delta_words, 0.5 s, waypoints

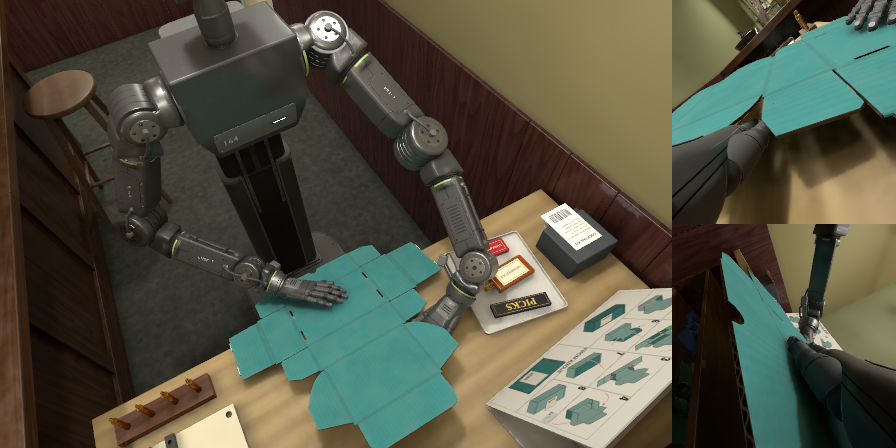R -141 1011 471, 48 76 -44, 85 -53 0, 24, tips 45 87 62, 22 121 81, 4 128 87, -15 122 81, -34 105 70. L 118 982 386, -13 98 -11, 70 17 70, 24, tips 46 -88 62, 23 -120 82, 4 -129 86, -15 -119 85, -34 -103 71. Base. Camera 1818, -8 81 58, 99 10 0

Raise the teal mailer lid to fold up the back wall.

R left 9 down 7 away 11 tipaway 15 tipleft 10 close 7t505495505i502493507m502496505r500500501l500500500 L left 49 up 33 near 2 tipaway 15 ccw 4 tipleft 14 close 1t500500500i500501500m500500500r499497496l500500500
